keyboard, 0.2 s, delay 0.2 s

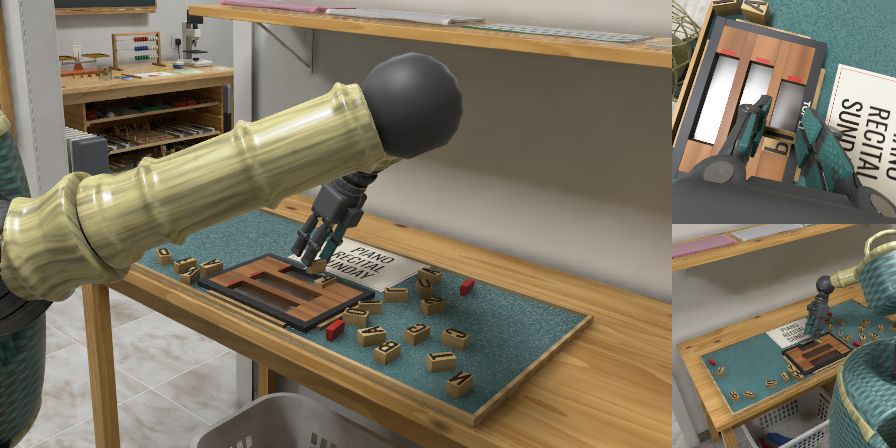R -23 517 1295, -39 90 18, 64 13 76, 41. Camera 601, 1 34 94, 100 -4 0

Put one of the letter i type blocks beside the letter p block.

> f10 x10
